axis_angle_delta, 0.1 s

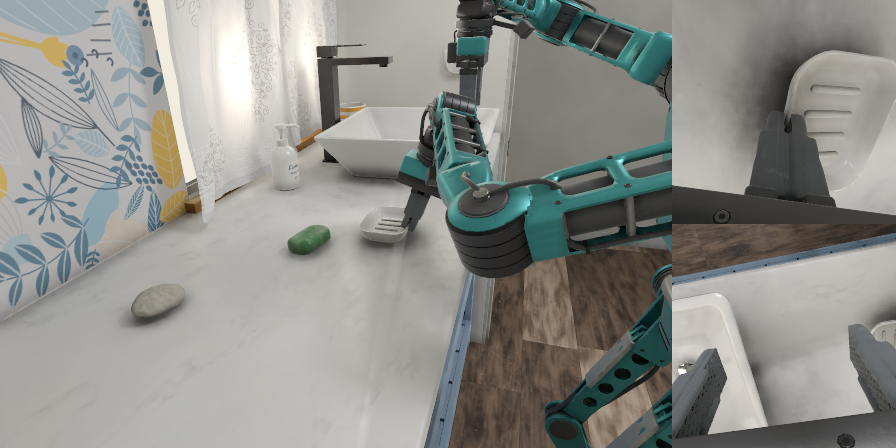R 412 -186 212, 0 0 -100, 0 100 0, 94. L 487 -1 31, 32 0 -95, 95 0 32, 3. Camera 318 737 371, 36 -84 -41, -93 -37 -6

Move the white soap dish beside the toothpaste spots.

right position: 0.0 0.0 0.0
left position: 0.0 0.1 -0.6; rotation: -0.11 -0.97 -0.21 0.1; gripper: 0.0
